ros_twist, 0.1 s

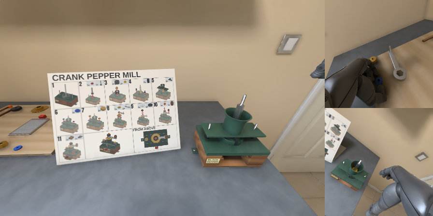R 400 -322 306, 0 0 -100, 100 0 0, 96, tips 15 -12 123, 21 106 124, 4 106 125, -13 107 122, -28 104 102. L 506 817 9, 34 0 -94, 0 -100 0, 17, tips 17 -24 106, 17 -70 108, 6 -44 74, -10 -40 66, -21 -39 60. Base. Head 0 17. Camera 215 1 367, 86 0 -52, 0 -100 0

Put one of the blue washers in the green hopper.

right_twist: {linear: {x: 0.000, y: 0.000, z: 0.000}, angular: {x: 0.00, y: 0.00, z: 0.00}}
right_gripper: {position: 0.096}
right_thumb: {thumb_x: 0.000, thumb_y: 0.000, thumb_z: 0.000}
right_index: {index_x: 0.000, index_y: 0.000, index_z: 0.000}
right_middle: {middle_x: 0.000, middle_y: 0.000, middle_z: 0.000}
right_ring: {ring_x: 0.000, ring_y: 0.000, ring_z: 0.000}
right_little: {little_x: 0.000, little_y: 0.000, little_z: 0.000}
left_twist: {linear: {x: 0.000, y: 0.004, z: -0.009}, angular: {x: 0.00, y: 0.00, z: 0.00}}
left_gripper: {position: 0.017}
left_thumb: {thumb_x: 0.000, thumb_y: 0.000, thumb_z: 0.000}
left_index: {index_x: 0.000, index_y: 0.000, index_z: 0.000}
left_middle: {middle_x: 0.000, middle_y: 0.000, middle_z: 0.000}
left_ring: {ring_x: 0.000, ring_y: 0.000, ring_z: 0.000}
left_little: {little_x: 0.000, little_y: 0.000, little_z: 0.000}
cmd_vel: {linear: {x: 0.000, y: 0.000}, angular: {z: 0.00}}
head: {pan: 0.00, tilt: 0.00}
